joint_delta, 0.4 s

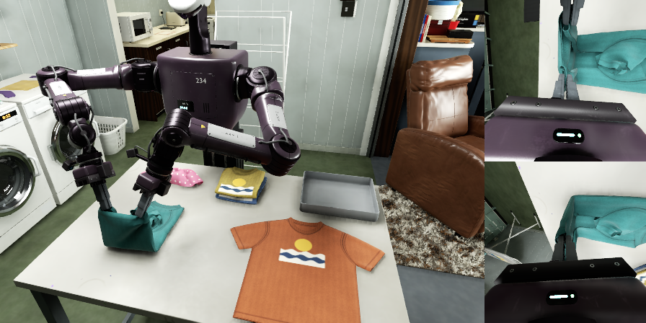R joints 94 57 -96 114 -55 -2 49, 514 -124 953, 32 41 -86, -93 -5 -37, 3. L joints 64 26 -59 105 -84 -33 63, 509 -11 951, 38 -34 -86, -92 -5 -39, 4. Torso joints 704. Base. Camera 1074 472 1513, -82 -27 -51, -30 95 -1

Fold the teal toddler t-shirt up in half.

R505529504553491491521502 L533519457555503520564496 B500500500
